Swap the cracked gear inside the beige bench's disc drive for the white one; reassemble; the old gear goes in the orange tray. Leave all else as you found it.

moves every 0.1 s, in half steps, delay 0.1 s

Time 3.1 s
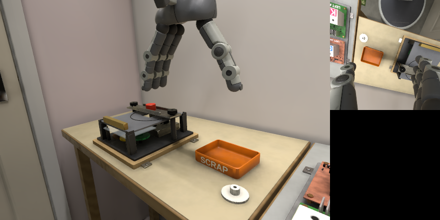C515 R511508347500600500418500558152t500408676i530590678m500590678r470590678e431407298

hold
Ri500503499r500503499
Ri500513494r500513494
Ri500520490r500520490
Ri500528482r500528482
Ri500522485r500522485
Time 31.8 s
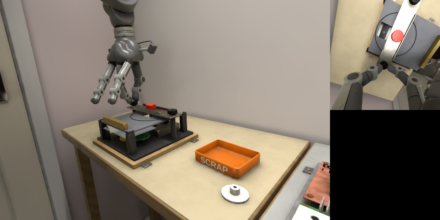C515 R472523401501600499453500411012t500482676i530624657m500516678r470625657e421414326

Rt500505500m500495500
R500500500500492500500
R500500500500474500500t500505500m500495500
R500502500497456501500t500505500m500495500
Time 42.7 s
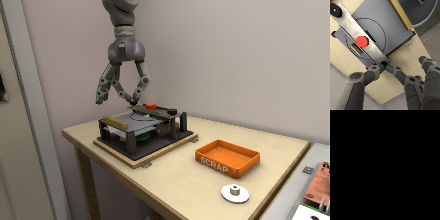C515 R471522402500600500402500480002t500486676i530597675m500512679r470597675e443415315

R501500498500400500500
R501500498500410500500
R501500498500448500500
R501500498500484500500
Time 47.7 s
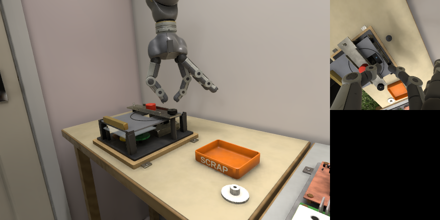C515 R502522390500600497600500490016t500479676i530625657m500518678r470624657e438417325

R500494466500604500500
R501494464498604499500
R500492466497602501500
R501492464499602502500
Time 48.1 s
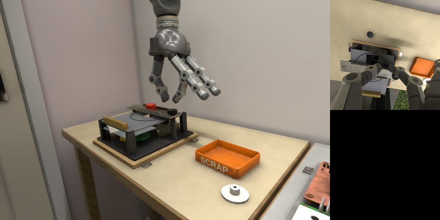C515 R502521382497600498561500421016t500479676i530625657m500518678r470624657e435415322

R501494464499604502500
R499492463499604502500
R500494466499604502500
R500494466499602502500
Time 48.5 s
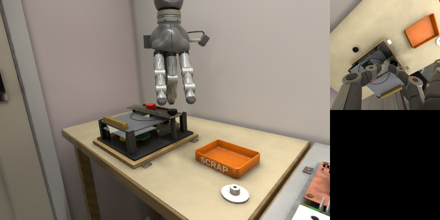C515 R502519374496600501486501401016t500479676i530625657m500518678r470624657e430412319

R498494470500588500500
R499494478500566500500
R499496485499540502500
hold
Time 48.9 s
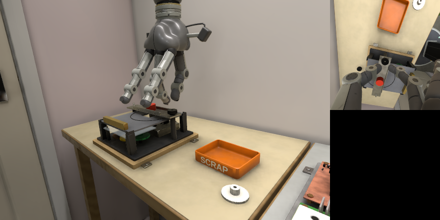C515 R502518368497600504432501427016t500479676i530625657m500518678r470624657e427410316

R500502500498502499500
hold
hold
R500506500
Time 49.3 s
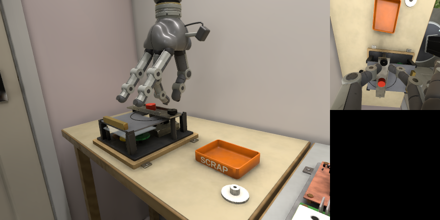C515 R502518368497600504429500429016t500479676i530625657m500518678r470624657e427411316

R500514500
R500518500
R500518500
R500516500
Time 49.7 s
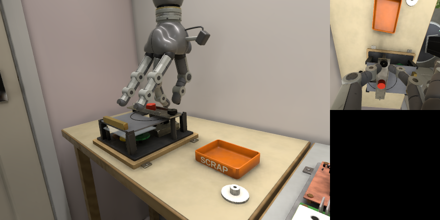C515 R502521368497600503430500429016t500479676i530625657m500518678r470624657e428411318

R500512500
R500506500
hold
hold
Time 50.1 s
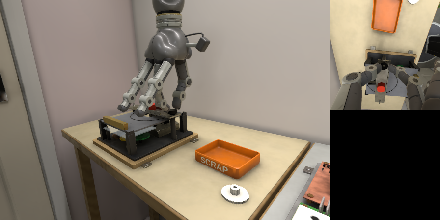C515 R502523368497600503430500429016t500479676i530625657m500518678r470624657e428412318

R500500500502498501500t500505500m500494500
R500500500502496501500
R501500498500494500500m500494499
R501500498500490500500t500505500m500494499
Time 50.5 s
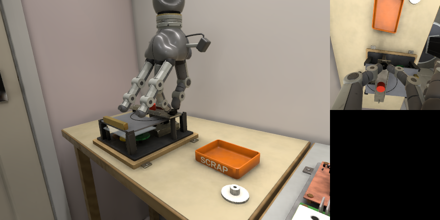C515 R502523368496600504432500427007t500483676i530625657m500513678r470624657e429411318

R500500500501476498500t500505500m500494500
R500500500501458498500t500505500
R503502499501432496500t500505500m500501500
R504502500503410497500t500503499i500499501m500495498
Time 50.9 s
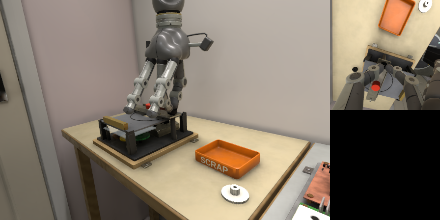C515 R502523368497600504459502409002t500486677i530625657m500511679r470624657e429411317

R504502500503402497500t500505497i500493506m500491495r500496503
R503502499503400497500m500490496r500492507
R504502501504400495500i500493506r500492507
R503502503504400495500i500492506r500492506
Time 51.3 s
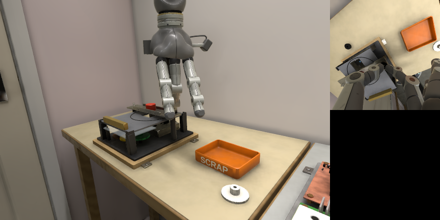C515 R503523367497600503534504406003t500485676i530619662m500511678r470619662e432411315

R501502503503400497500i500492506r500492506
R501502503503400497500i500492506r500494505
R501502503503400497500i500492505r500492505
R499502504503400497500i500493505r500496503
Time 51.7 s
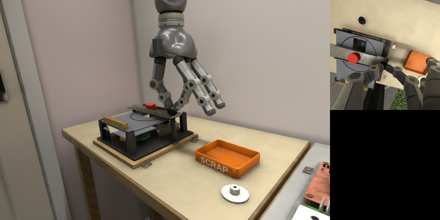C515 R503523368497600503590504457003t500485676i530610669m500511678r470610669e434411313

R499502504503400497500i500495503r500499501
R499502504505400498500i500496502
R499502502505400498500i500499500
R497502501503400497500i500498501
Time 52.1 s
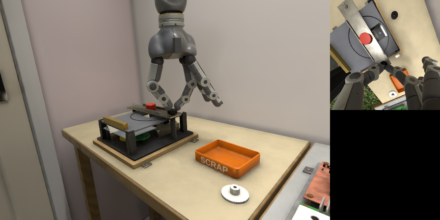C515 R503523369497600504594502533003t500485676i530603672m500511678r470607671e436411311

R497502501501400496500i500496502
R497502501503400497500
R497502501503400497500
R496500500503400497500
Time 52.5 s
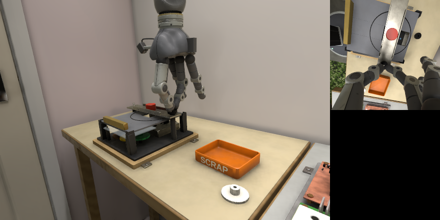C515 R503523369497600503544498590003t500485676i530600674m500512679r470607671e437411309

R496500500503400497500i500498501
R496502499503400497500
R496502499503400497500
R496500499501400496500
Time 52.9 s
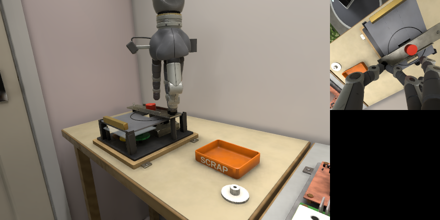C515 R502523369497600504469496595003t500486676i530599675m500512679r470608671e438411307

R496500499501400496500
R497502497503400497500
R499502497503400497500
R500502496503400499500
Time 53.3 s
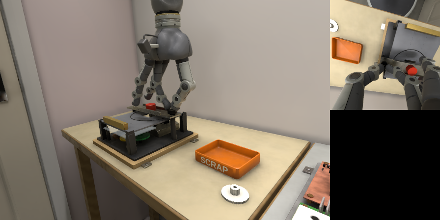C515 R502523369498600504411496546003t500486676i530598675m500512679r470608671e439411305

R500502496501400498500
R500502496501420496500
R501502498501460498500
hold
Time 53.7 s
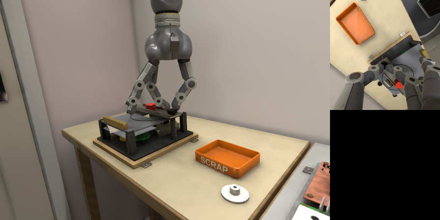C515 R501523368498600503400498491003t500485676i530598675m500511679r470608671e440411304

hold
R501502498500506500500i500499500
R500502500500512500500t500503499i500505497m500494497r500505496
R500502500499526502500t500499499i500516490m500500498
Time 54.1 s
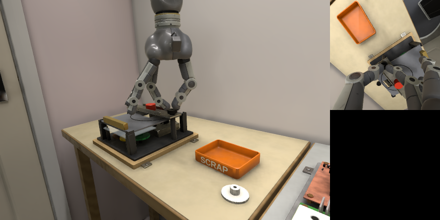C515 R501523368498600503400498494003t500485676i530598675m500511679r470608670e440411304

R502502501499546502500t500496500i500524485m500504499r500513490
R502500501497572501500m500505500
R502500501497592503500t500495501i500513490m500505500
R501500503497600503500
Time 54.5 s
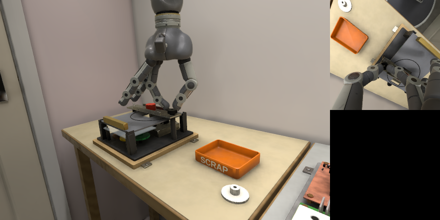C515 R502523369497600503410496544010t500482675i530621660m500516678r470617664e439411305

R501500503497600503500m500501500r500505496
R501500503499600504500r500505496
R504500501499600504500r500505496
R504500501497600503500t500500501r500505496
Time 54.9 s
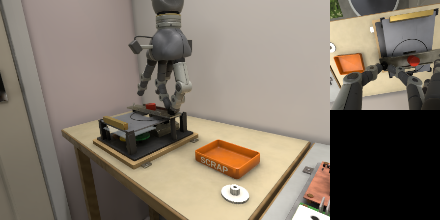C515 R502523369497600503467496594013t500481676i530624657m500517678r470621660e438411307

R502500501497600503500
R503500499497600503500t500501500
R503500499497600503500
R503500499497600503500r500502498
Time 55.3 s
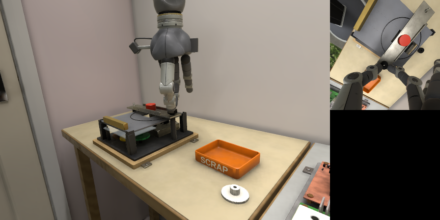C515 R503523369497600503543499590012t500481676i530624657m500517678r470623659e437411310

R501500498497598501500
R501500498497598501500
R501500498499600504500
R501500498499600504500
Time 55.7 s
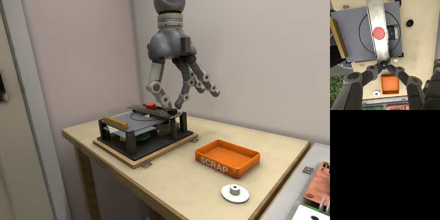C515 R503523369497600503594502534012t500481676i530624657m500517678r470623659e435411311

R499500497497600503500
R499500497497600503500r500503497
R499502497497600503500
R499500497497600503500
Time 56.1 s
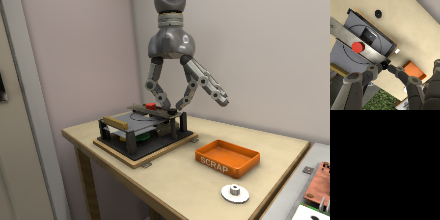C515 R503523368497600503591504458012t500481676i530624657m500517678r470623659e434411313

R499500497497600501500
R499500497497600501500
R498500499497598503500
R498500499497598503500
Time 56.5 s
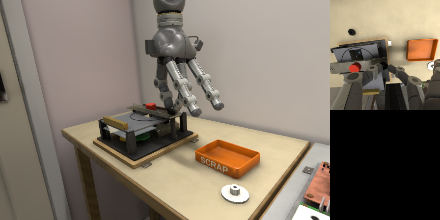C515 R503523368497600503536504407012t500481676i530624657m500517678r470622659e431411315

R497500501497600503500
R496500500499600504500
R497500501497600503500e495500502
R497500501497600503500
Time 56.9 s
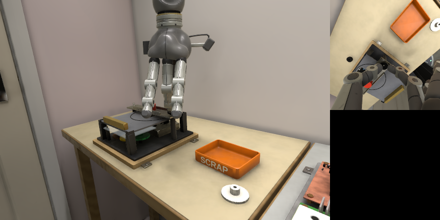C515 R502523368497600503460502408012t500481676i530624657m500517678r470622659e430411317

R500500500497580501500
R498500499497540501500
R500500500500510500500
R500500500
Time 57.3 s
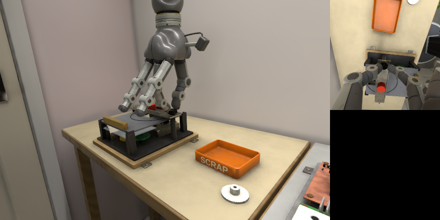C515 R502523368497600503429500429012t500481676i530624657m500517678r470622659e429411318

hold
Rt500505500m500496500r500502498
R500500500500496500500
R500500500500486500500t500505500m500496500
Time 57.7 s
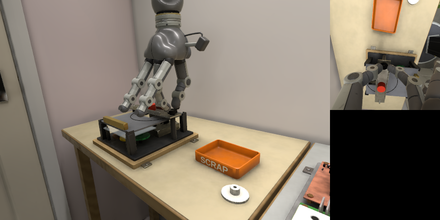C515 R502523368497600503430501428007t500484676i530624657m500514678r470622660e429411317

R501500498500466500500t500506500m500495500
R503500499501442498500t500505500
R503502499503420497500t500501500m500495500
R501502498503406497500t500503498m500496498
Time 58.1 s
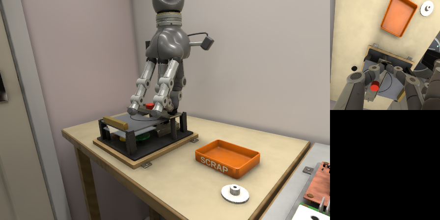C515 R502523368498600503466502406002t500486677i530624657m500512679r470621660e430411316

R500502500501400496500t500506497i500494505m500492496r500499500
R502502501501398496500i500493506r500495504
R502502501503400499500i500493506r500493506
R502500501503400499500i500492506r500495504
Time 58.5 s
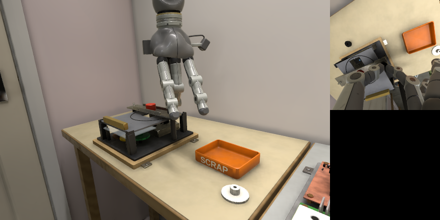C515 R503523368497600503542504409002t500486676i530618662m500512678r470614666e432411314

R502500501503400497500i500492506r500496502
R501500503503400497500i500492506r500497502
R501500503501400496500i500492505r500498502
R501500503501400496500i500492505r500494504
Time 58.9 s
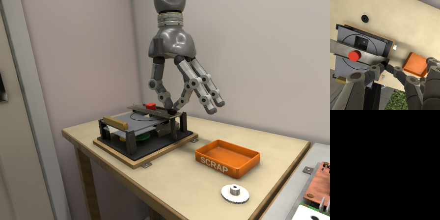C515 R503523368497600502593503464002t500486676i530610669m500512678r470611668e434411313

R501500503503400497500r500496503
R501500503503400497500i500494503r500499500
R499500502503400497500
R499500502503400497500
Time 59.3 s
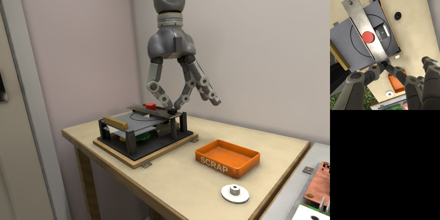C515 R503523369498600503592501540002t500486676i530601673m500512678r470605672e435411311

R499502502501400496500i500496502
R499502502501400496500
R497500501503400499500
R497500501503400499500
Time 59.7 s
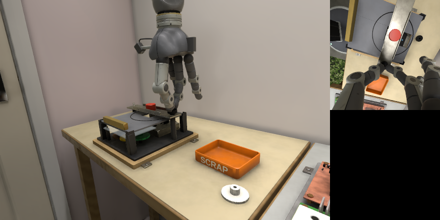C515 R503523369498600503537498593002t500487676i530598675m500512678r470603673e437411309

R497502501501400496500
R498502499501400496500
R498502499503400499500
R498502499503400499500
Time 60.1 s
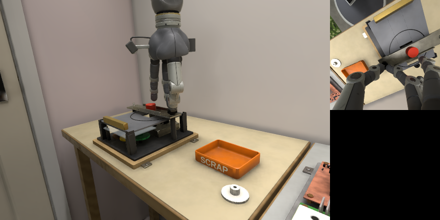C515 R502523369498600502462497592002t500487676i530598675m500512678r470603673e438411307

R498502499503400497500
R498502499503400497500
R498502499501400498500
R499502497501400498500
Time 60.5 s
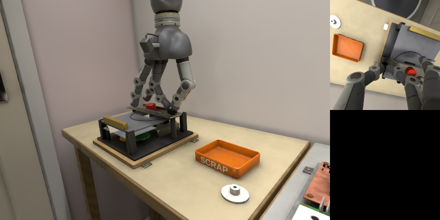C515 R502523369498600502408498539002t500487676i530598675m500512678r470603673e439411305

R499502497503402499500
R499502497503434499500
R498502499500476500500
hold
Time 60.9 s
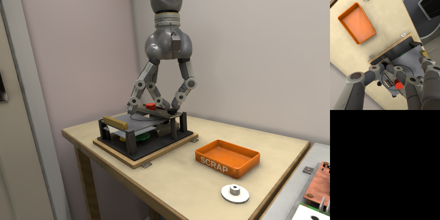C515 R502523368498600502400499491002t500487676i530598675m500512678r470603673e440411304

hold
R498502499500504500500t500505498i500501499r500503498
R498502499500510500500t500502499i500510494m500496498r500514490
R499502502499528502500t500497499i500522486m500502499r500518486
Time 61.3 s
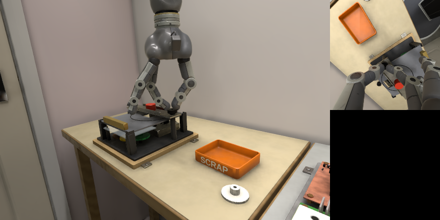C515 R502523368499600502400499494002t500487676i530600674m500512678r470604673e440411304

R499502502499548502500t500495500i500523485m500504500r500518487
R499500502499570502500t500494500i500518487m500505500
R500500500499590504500t500494501r500507494
R502500501499600504500t500495501r500505496
